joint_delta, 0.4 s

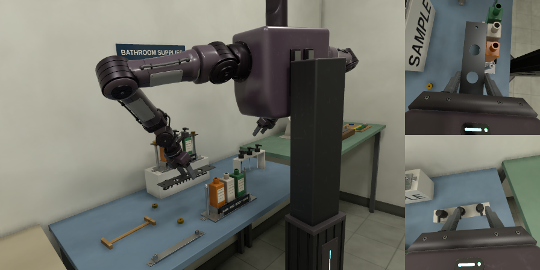R joints 88 80 -122 116 -18 -27 -81, 505 -318 245, 64 9 -77, 14 -99 0, 60. L joints 42 87 -82 123 -37 -2 -141, 318 240 191, 12 -46 -88, -97 -24 0, 53. Torso joints 921. Base. Camera -617 687 589, 85 -48 -22, -50 -86 -7

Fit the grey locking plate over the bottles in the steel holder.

L497373513564460353604494 B500500500
